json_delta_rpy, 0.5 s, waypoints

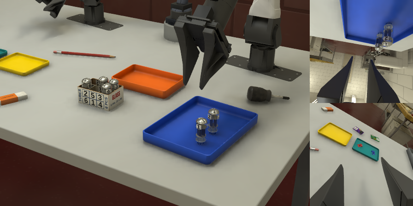R 273 -316 117, 92 18 -35, 36 -73 58, 75. L 428 348 102, 76 7 -64, -9 100 0, 33. Camera 1183 859 506, -70 -56 -45, -63 78 0

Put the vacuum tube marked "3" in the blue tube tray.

{"left": {"position": {"x": 10.8, "y": -149.1, "z": -3.6}, "rotation": {"roll": -0.2, "pitch": 0.7, "yaw": -34.2}}}
